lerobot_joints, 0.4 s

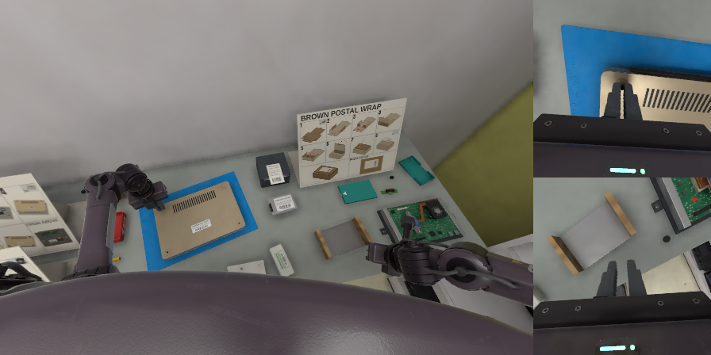R joints 33 84 -88 127 -21 -43 -71, 312 -300 138, 34 -3 -94, -10 -99 0, 14. L joints 7 20 23 66 -60 -72 -116, 427 432 46, 0 0 -100, 51 -86 0, 4. Torso joints 916. Base. Camera 122 6 812, 52 5 -85, 9 -100 0
{"right_j1.pos": 33.1, "right_j2.pos": 83.5, "right_j3.pos": -87.7, "right_j4.pos": 126.7, "right_j5.pos": -20.9, "right_j6.pos": -43.3, "right_j7.pos": -70.7, "right_grip.pos": 13, "left_j1.pos": 6.8, "left_j2.pos": 20.2, "left_j3.pos": 22.5, "left_j4.pos": 66.2, "left_j5.pos": -60.2, "left_j6.pos": -71.5, "left_j7.pos": -116.1, "left_grip.pos": 4, "t1.pos": 916.2, "forward.pos": 0.0, "left.pos": 0.0, "turn_left.pos": 0.0}

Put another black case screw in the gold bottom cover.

{"right_j1.pos": 33.1, "right_j2.pos": 83.5, "right_j3.pos": -87.7, "right_j4.pos": 126.7, "right_j5.pos": -20.9, "right_j6.pos": -43.3, "right_j7.pos": -70.7, "right_grip.pos": 13, "left_j1.pos": 6.8, "left_j2.pos": 20.4, "left_j3.pos": 21.8, "left_j4.pos": 65.7, "left_j5.pos": -59.5, "left_j6.pos": -70.9, "left_j7.pos": -116.4, "left_grip.pos": 0, "t1.pos": 916.2, "forward.pos": 0.0, "left.pos": 0.0, "turn_left.pos": 0.0}
